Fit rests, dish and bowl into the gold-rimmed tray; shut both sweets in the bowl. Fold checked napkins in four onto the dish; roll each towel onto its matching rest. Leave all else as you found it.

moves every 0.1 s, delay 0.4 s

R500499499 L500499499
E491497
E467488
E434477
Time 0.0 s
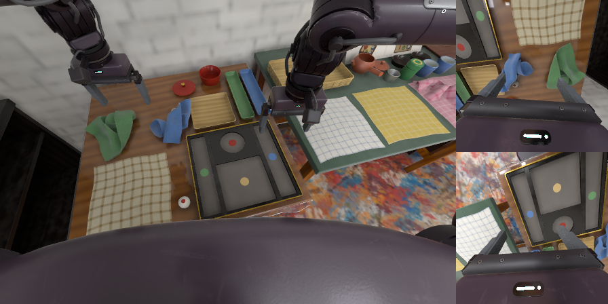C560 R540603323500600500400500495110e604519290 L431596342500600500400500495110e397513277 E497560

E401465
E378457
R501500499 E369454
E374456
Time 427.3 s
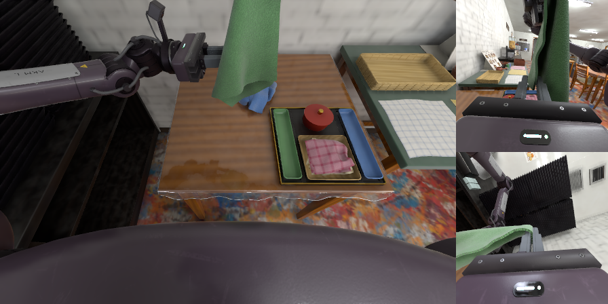C560 R512511335400500500500403526003e623528266 L509559340598490485485499401018e392545288 E500560

hold
hold
hold
L500499499500500500495
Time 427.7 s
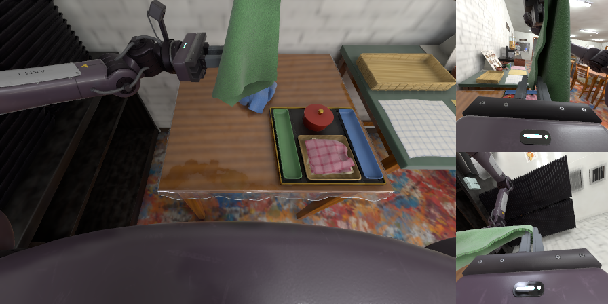C560 R512511335400500500500403526003e623528266 L509559340598490486485499401018e392545289 E500560

hold
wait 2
L500500498501500500496
hold
L499499499500500500497
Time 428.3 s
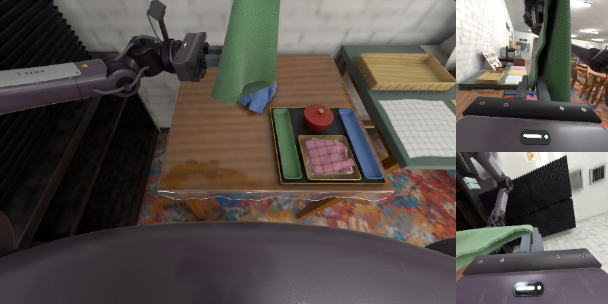C560 R512511335400500500500403526003e623528266 L509559340598490486485499401013e392545289 E500560

L499499499
hold
hold
L500499499500500500497
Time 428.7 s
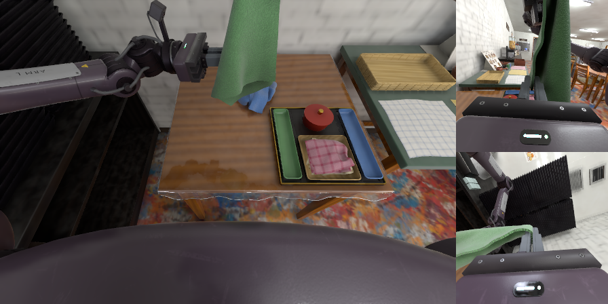C560 R512511335400500500500403526003e623528266 L509559340598490485485500401004e392545289 E500560

hold
hold
L500499499500500500505
hold
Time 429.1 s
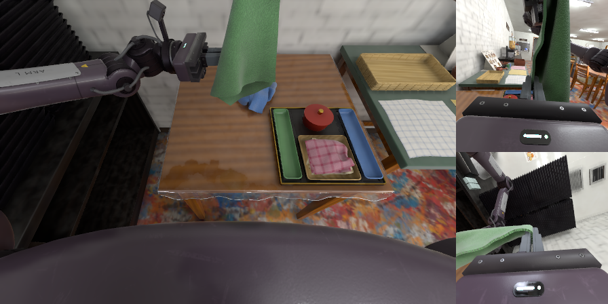C560 R512511335400500500500403526003e623528266 L509559340598490485485499401003e392545289 E500560

hold
L499500498
hold
hold
L500499499
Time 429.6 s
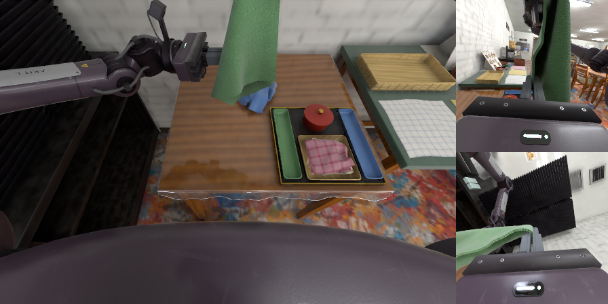C560 R512511335400500500500403526003e623528266 L509559340598490485485499401003e392545289 E500560

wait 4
R499500496498500500500 L492499495500500503500
R498501494496499499500 L484498491499500506500
R497501490495499498500 L476496487499500510500
R496502489494499497500 L470495485499501512500
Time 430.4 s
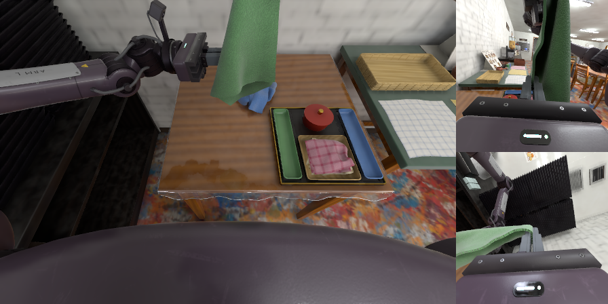C560 R512511335400500500500403526003e623528266 L509559340598490485485499401003e392545289 E500560

R497503489493499497500 L468495484498501513500
R496505489492499497500 L469496484498501514500
R496508491492499498500 L471498484498501514500
R497511491493499498500 L472500484498500513500
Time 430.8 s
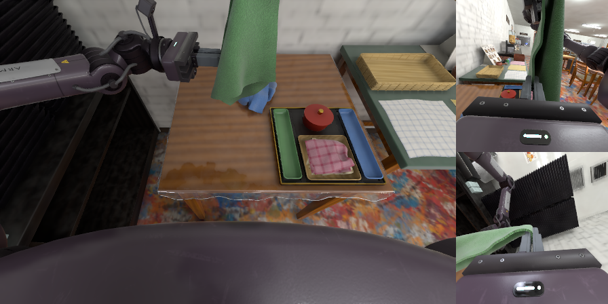C560 R512512333400502499498405531003e624528265 L503558337599498486486497401003e387541282 E500560

R496517490493499497500 L473503485499500513500e490498477
R495521489492499497500 L474506485499500513500e492502481
R494525489492499497500 L475508485498500512500
R494528490493500497500 L476509485498500512500
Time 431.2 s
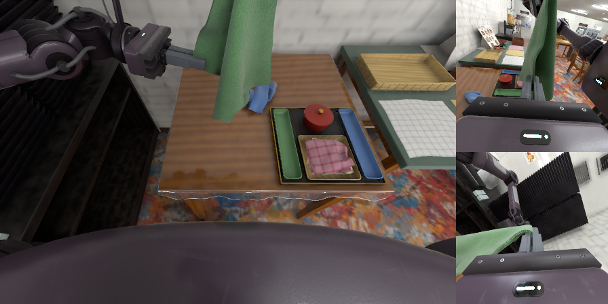C560 R510514329400505497494409542003e625529264 L489557331597517485486491401003e380535269 E500560

R494529490493500497500 L475510485499500513500e497499489
R494531490492499497500 L474511484499500514500e498501492
R493533489492499497500 L475511484498500514500e498500495
R492532489492500497500 L476510485498499514500
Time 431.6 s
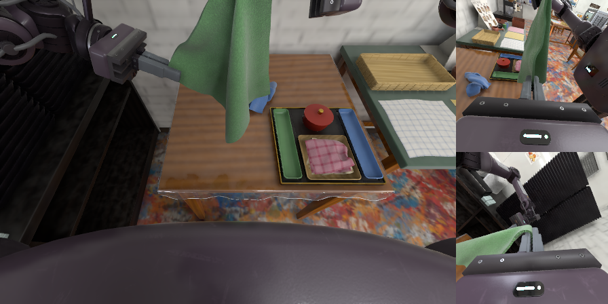C560 R508523325401509495490415552003e626530263 L478559324593534485489487402003e376535259 E500560

R491532490492500497500e498500505 L477509485499499514500
R491532489493499497500e497499507 L477509484499500513500
R491532489493499497500e497500508 L478509485499500513500
R490532490492500497500 L480508486499499513500
